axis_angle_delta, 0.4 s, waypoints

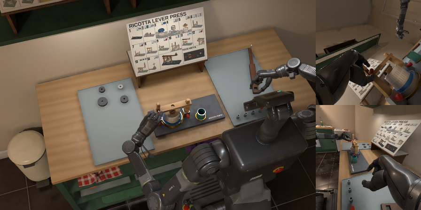R 376 -269 168, -26 55 -79, 64 72 29, 19, tips 15 23 125, 15 70 126, 6 43 74, -10 40 66, -22 40 59. L 401 263 159, 67 -65 -36, 2 50 -87, 15, tips 15 -25 124, 15 -68 126, 7 -43 67, -10 -41 59, -22 -41 53. Base. Camera -404 583 1708, 48 -19 -86, -35 -94 1

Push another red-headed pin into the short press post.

right position: -4.3 -2.3 -0.7; rotation: 0.21 0.86 -0.46 21.5; gripper: 1.8; thumb: 0.0 0.1 -0.1; index: 0.0 0.0 0.0; middle: 0.0 0.0 0.0; little: 0.0 0.0 0.0
left position: -4.1 1.6 0.8; gripper: 1.6; thumb: 0.0 0.0 0.0; index: 0.0 -0.1 0.0; middle: 0.0 0.0 0.6; ring: 0.0 0.1 0.6; little: 0.0 0.1 0.4
base: 0.0 0.0 0.0
